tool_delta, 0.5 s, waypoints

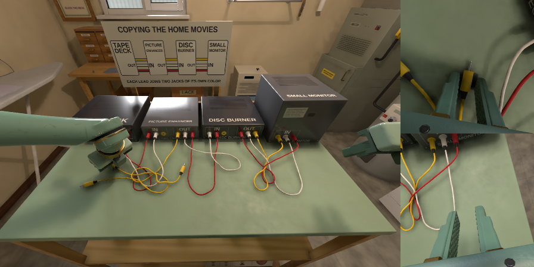R 378 280 249, 1 89 45, 100 -1 0, 22. L -303 435 332, -38 90 23, 56 2 83, 22. Base. Head 0 41. Camera 454, 0 66 75, 100 0 0

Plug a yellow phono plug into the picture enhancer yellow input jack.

R500500500 L499500502500500500478 B500500500
